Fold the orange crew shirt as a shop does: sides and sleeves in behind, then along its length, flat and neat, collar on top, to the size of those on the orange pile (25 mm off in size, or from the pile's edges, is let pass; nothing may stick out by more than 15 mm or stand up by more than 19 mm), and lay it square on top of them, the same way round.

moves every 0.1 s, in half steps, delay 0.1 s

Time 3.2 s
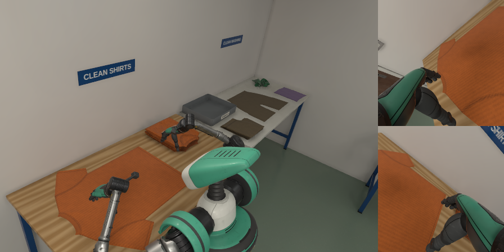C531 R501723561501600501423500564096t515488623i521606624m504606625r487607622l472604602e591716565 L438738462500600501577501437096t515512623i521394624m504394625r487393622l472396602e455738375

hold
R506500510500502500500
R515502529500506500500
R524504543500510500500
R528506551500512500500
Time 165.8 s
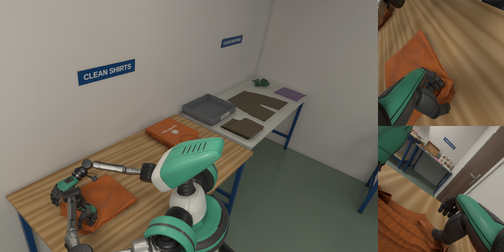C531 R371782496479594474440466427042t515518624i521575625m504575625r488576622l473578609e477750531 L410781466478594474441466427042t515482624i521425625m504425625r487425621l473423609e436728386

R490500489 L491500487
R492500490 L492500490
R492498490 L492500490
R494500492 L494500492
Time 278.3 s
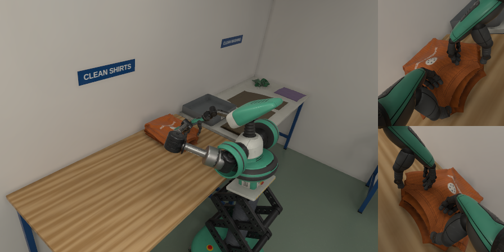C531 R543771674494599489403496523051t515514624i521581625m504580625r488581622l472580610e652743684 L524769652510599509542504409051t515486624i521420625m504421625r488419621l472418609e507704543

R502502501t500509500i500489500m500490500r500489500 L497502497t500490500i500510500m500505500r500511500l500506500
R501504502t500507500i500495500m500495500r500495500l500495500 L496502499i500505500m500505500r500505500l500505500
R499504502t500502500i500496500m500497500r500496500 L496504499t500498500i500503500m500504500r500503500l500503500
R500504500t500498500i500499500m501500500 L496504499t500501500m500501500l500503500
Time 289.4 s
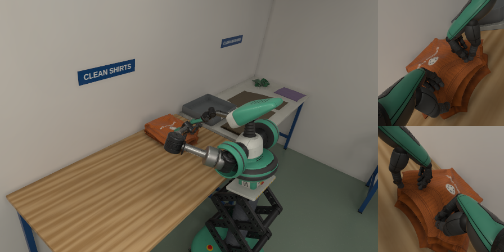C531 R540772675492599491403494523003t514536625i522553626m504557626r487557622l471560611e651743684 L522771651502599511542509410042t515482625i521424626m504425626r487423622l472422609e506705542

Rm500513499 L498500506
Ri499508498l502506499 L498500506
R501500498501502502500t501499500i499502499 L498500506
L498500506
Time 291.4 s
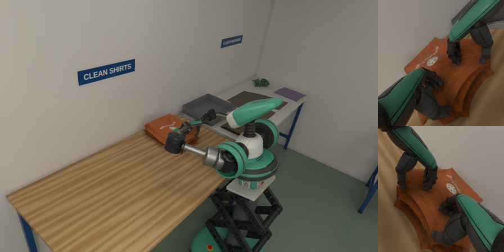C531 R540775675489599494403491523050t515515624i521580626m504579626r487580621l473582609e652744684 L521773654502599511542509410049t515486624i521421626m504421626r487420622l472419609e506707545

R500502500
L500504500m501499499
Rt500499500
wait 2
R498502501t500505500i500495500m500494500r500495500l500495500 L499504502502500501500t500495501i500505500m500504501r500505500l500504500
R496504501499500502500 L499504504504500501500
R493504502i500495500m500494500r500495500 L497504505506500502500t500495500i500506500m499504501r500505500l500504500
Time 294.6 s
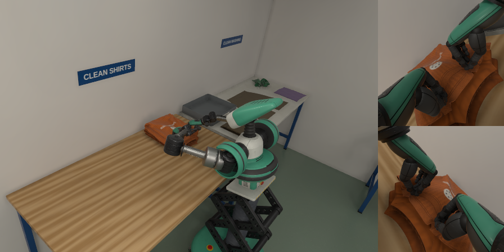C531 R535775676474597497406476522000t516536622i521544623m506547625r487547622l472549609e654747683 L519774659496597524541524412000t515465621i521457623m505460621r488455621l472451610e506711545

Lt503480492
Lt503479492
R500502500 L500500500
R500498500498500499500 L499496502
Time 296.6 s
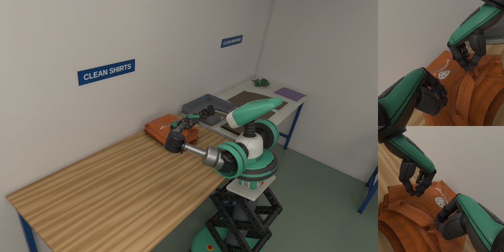C531 R530764680474597495406476523000t516537622i521544624m506547625r487547622l472549609e648743684 L514762662498597526541525412002t515468623i521451625m505451624r488449621l472447610e507705545

Lt500496501i500498500m499498501
Li501497501
Lt500502502i500489502m500488501r500490500l500492500
L502500499498500499500t500508501i500485501m500483501r500484501l500485500
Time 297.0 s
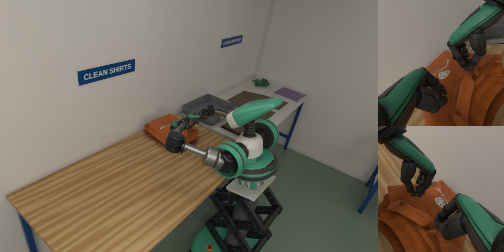C531 R530764680474597495406476523000t516537622i521544624m506547625r487547622l472549609e648743684 L514763662498597526541525412001t515465624i521449626m504449625r488449621l472447610e507705545

L503500495t500513500i500483500m500480501r500481500l499483500
L506500493498498499500t500516500i500484500m500482500r500482500l500486500
L508500492496498499500t500512500i500485500m500488500l500486500
L513500491497496497500r500493500
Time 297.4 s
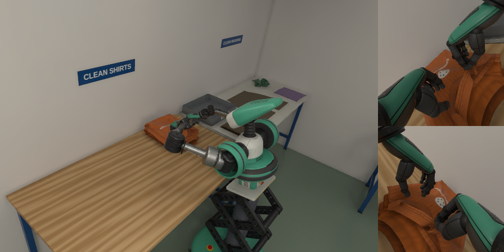C531 R530764680474597495406476523000t516537622i521544624m506547625r487547622l472549609e648743684 L515763661498597525542523412037t515480625i521430626m504426626r488426622l472427610e507705545

L513502489495496497500i500495499m500498500
L514504487495496497500
L514504485494496498500
L514506485494496498500e502492501
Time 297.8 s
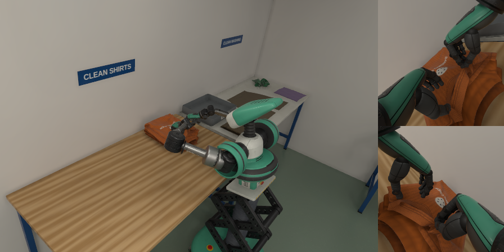C531 R530764680474597495406476523000t516537622i521544624m506547625r487547622l472549609e648743684 L518763659499598521544519412047t515484625i521422625m504422626r488422622l472420610e507705544

L514506487495496497500e502492501
L513508489495498497500e501496502
L509510490497498497500e500500500
L506512493496498499500
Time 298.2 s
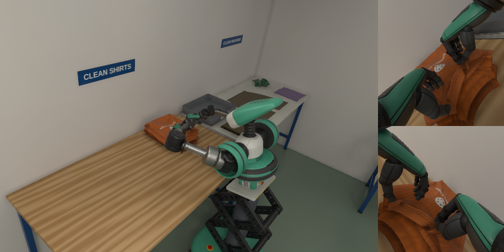C531 R530764680474597495406476523000t516536622i521544624m506547625r487547622l472549609e648743684 L520765656501598518547516413047t515484625i521422625m504422626r488422622l472420610e507704544

L505512495
L505514497
L502516499
L500514500
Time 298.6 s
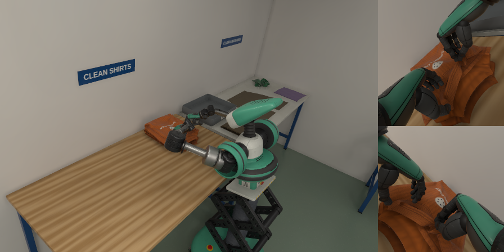C531 R530764680474597495406476523000t516536622i521544624m506547625r487547622l472549609e648744684 L521768655501599517547514413047t515484625i521422625m504422626r488422622l472420610e507704545

L500514500
L500514500
L500514500
L501514498
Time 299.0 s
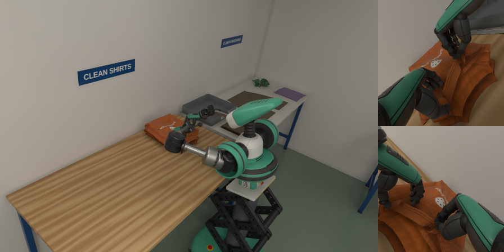C531 R530764680474597495406476523000t516537622i521544624m506547625r487547622l472549609e648744684 L521771655501599517547514413047t515484625i521422625m504422626r488422622l472420610e507706545

L501512498
L500508500
L500504500
hold
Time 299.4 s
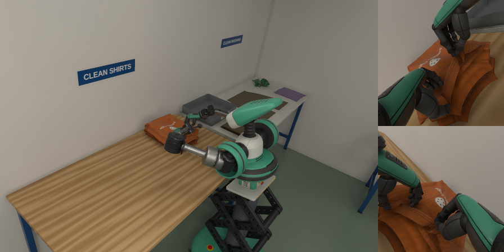C531 R530764680474597495406476523000t516537622i521544624m506547625r487547622l472549609e648744684 L521773655501599517547514413047t515484625i521422625m504422626r488422622l472420610e506707545

hold
L500502500t500497500i500501500m500502500r500501500l500499499
Lt500493500i500504500m500505500r500505500l500503499
L499502502m500505500
L499504502502500501500i500505500m500505500r500505500l500506500
Lt500495500i500504500m500506500r500505500l500506500
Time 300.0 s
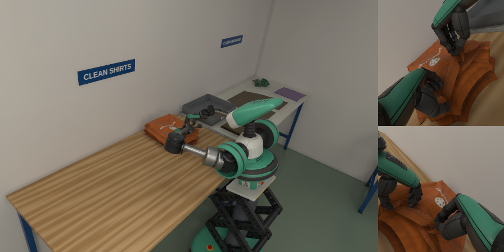C531 R530764680474597495406476523000t516537622i521544624m506547625r487547622l472549609e648744684 L521773655501599517547514413038t515479625i521426625m504427626r488426622l472423609e506708546

Li500504500m500506500r500505500l500506500
L499502502t500495499i500504500m500506499r500505500l500506500
L498502501502500501500t500494499i500504500m500506499r500506500l501506500
L498502501t500495500i500504500m500505500r500506500l501505500
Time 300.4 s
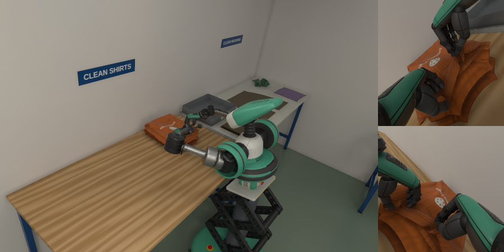C531 R530764680474597495406476523000t516537622i521544624m506547625r487547622l472549609e648744684 L521773656501598517547515413028t515475624i521431625m504433625r488432622l472430609e506708546

L498502501501498502500i500504500m500505500r500506500l500505500
Lt499496500i500504500m500505500r500506500l500504500
L499504502502500501500t499495500i500504500m500505500r500506500l500504500
Lt499494500i500505500m500505500r500506500l500504500
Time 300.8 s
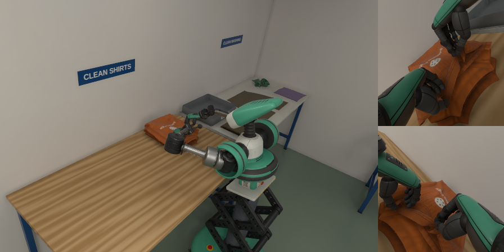C531 R530764680474597495406476523000t516537622i521544624m506547625r487547622l472549609e648744684 L521773656500598518548516414019t516472625i521436625m504439625r487440622l472437609e506708546

L498504501502500501500t499494500i500505500m500506500r500506499l500504500
Lt499493499i500505500m500506499r500506499l500504500
Lt499492499i500505500m500507499r500506500l500504500
Lt499493499i500505500m500502499r500505500l500504500
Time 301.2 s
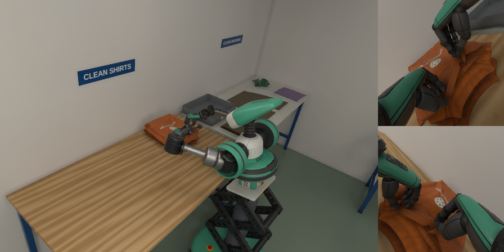C531 R530764680474597495406476523000t516537622i521544624m506547625r487547622l472549609e648744684 L521773656499598520547518414009t516466625i521442625m504443626r487447621l472442609e506709546

Lt499494500i500506500r500505500l500505500
Lt499494500i500506500l500505500
L501504498t499493500i500506500l500505500
Lt499492499i500507498l500504500
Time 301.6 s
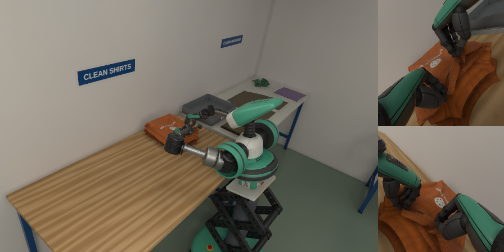C531 R530764680474597495406476523000t516537622i521544624m506547625r487547622l472549609e648744684 L521773656499598520547518414001t516462626i521447626m504443625r487451622l472448609e506709546

Lt499492499i500504499
Lt500485494i499507497m501504498
Lt502471488i498514494m501509497
Lt504464483i497519491m501511496
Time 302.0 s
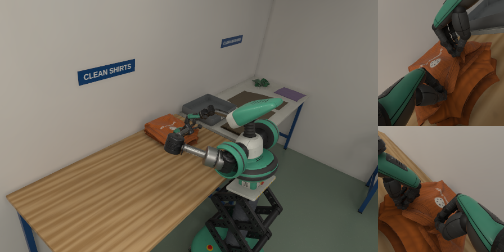C531 R530764680474597495406476523000t516537622i521544624m506547625r487547622l472549609e648744684 L521773656499598520547518414000t515458626i521451625m504446624r487452622l472451609e506709546

hold
Lt506468484
Lt506468484
Lm500507497
L500498500
L500492500
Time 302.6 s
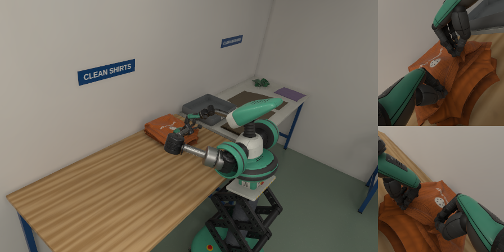C531 R530764680474597495406476523000t516537622i521544624m506547625r487547622l472549609e648744684 L521774656499598520547518414000t513453624i523452625m504449624r487452622l472451609e506709546

L498486501r500501500
L498482501502502501500
L497480503e502486499
L497482503502502501500
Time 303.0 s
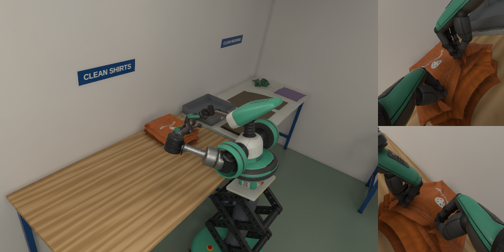C531 R530764680474597495406476523000t516537622i521544624m506547625r487547622l472549609e648744684 L520771657499598520547518413000t513452624i522452625m503449624r487453622l472451609e506708545

L493482504
L490482506502502501500t506470485
L488482507
L490484508502502501500
